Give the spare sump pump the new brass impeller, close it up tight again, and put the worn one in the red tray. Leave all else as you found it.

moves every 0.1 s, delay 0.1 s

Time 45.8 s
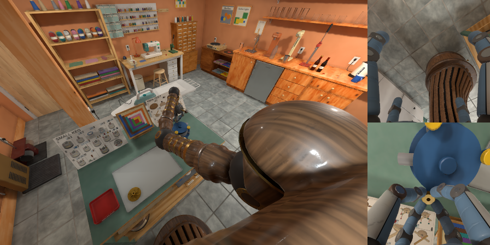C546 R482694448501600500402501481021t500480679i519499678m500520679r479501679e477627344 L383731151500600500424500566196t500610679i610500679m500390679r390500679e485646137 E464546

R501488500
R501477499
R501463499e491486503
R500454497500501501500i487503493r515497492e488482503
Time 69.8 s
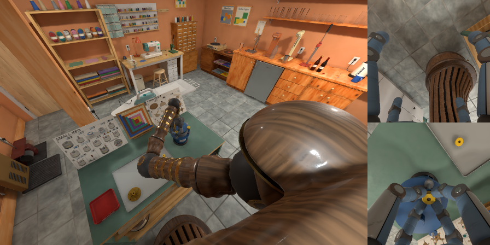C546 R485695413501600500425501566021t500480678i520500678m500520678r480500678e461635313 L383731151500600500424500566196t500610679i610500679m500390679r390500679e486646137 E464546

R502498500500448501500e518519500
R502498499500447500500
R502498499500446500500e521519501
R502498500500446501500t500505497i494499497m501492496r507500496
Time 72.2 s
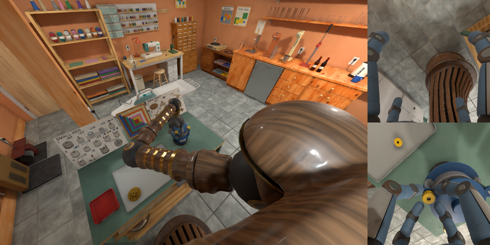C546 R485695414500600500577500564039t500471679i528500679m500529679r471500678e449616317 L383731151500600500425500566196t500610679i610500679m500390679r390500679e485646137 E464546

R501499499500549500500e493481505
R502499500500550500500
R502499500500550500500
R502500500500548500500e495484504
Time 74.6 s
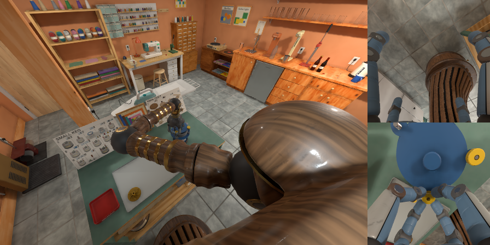C546 R485694414500600500555500416021t500479678i520500678m499520677r479499677e444598321 L383731151500600500424500566196t500610679i610500679m500390679r390500679e486646137 E464546

R502500499500452500500e503514496
R502499499500453500500
R502500499500452500500
R502500499499451500500e505515497
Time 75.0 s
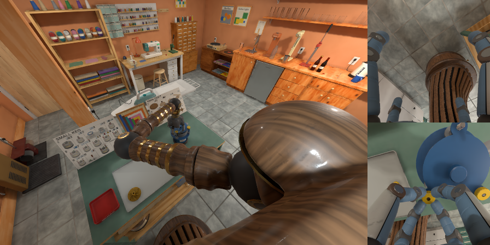C546 R485694414500600501597500474021t500479678i520500678m500520677r479499677e445604319 L383731151500600500425500566196t500610679i610500679m500390679r390500679e486646137 E464546

R502499499499451500500
R502500499500451501500
R502499499500450501500i488498493r512502494e507518496
R502499499500450500500
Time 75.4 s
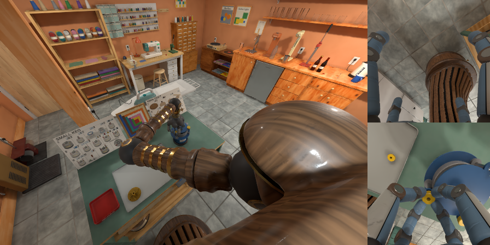C546 R485694414500600500588500547021t500480678i520500678m500520677r479499677e448612317 L383731151500600500424500566196t500610679i610500679m500390679r390500679e486646137 E464546

R502500499500450500500e508518497
R502499499500450500500
R502499500500451500500
R502500500500451500500e511519498
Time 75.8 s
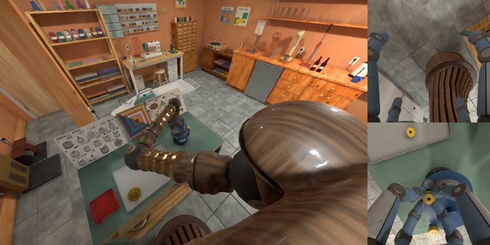C546 R485694413500600500531500595021t500480678i520500678m500521677r479500677e451620315 L383731151500600500424500566196t500610679i610500679m500390679r390500679e486646137 E464546

R502500500500450500500
R502499500500449500500
R502499500500449500500e515521499
R502500500500449500500
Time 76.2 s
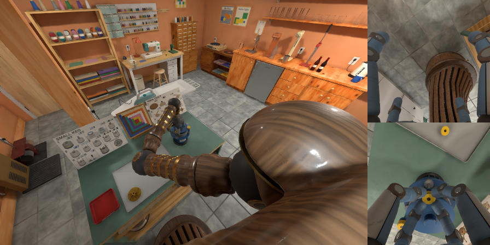C546 R485694414501600500456500590021t500480678i520500677m500521677r479500677e457629314 L383731151500600500424500566196t500610679i610500679m500390679r390500679e486646137 E464546

R502500500500448501500e516520500
R502499500499448501500
R502499500500448500500e519520500
R502499500500448500500
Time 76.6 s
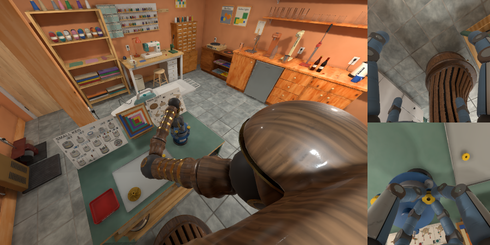C546 R485694414501600499405501532021t500480678i520500677m500521677r479500677e464638313 L383731151500600500424500566196t500610679i610500679m500390679r390500679e485646137 E464546

R502499500500448501500e520519501
R502499500500447501500t500505497i492499496m501493497r508501496
R502499500500447501500t500501499i498500499m500498499r502500499e522517502
R502500500500460501500t500499500i501500500m500501500r499500500
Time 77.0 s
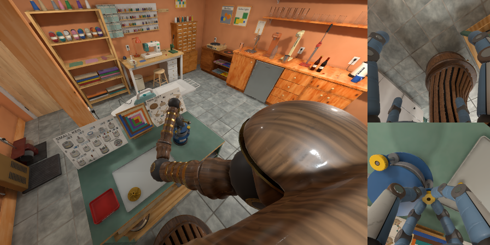C546 R485694414501600500412501453022t500480678i520500677m500521678r479500678e473647313 L383731151500600500425500566196t500610679i610500679m500390679r390500679e485646137 E464546

R502500500500501501500t500499500i502500500m500501500r499500500e498498500
R501500500500538500500t500498500i502499500m500502500r498500500e482487499
R501500499500552500500t500497500i503500500m500502500r498499500
R501499499500553500500t500495500i504500500m500504500r496499500e478481499
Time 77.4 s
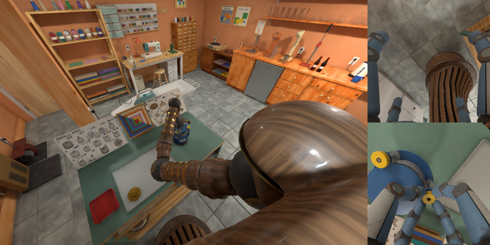C546 R485694414500600500406500466027t500477678i523500678m500524678r477501678e473647313 L383731151500600500425500566196t500610679i610500679m500390679r390500679e485646137 E464546

R501499500500552500500t500497500m500503499
R501499500500552499500t500497500m500502500r498500500e479478501
R502499500500552499500i502500501m500502501r498500501
R501499500500552500500t500498501i502500501e481477502
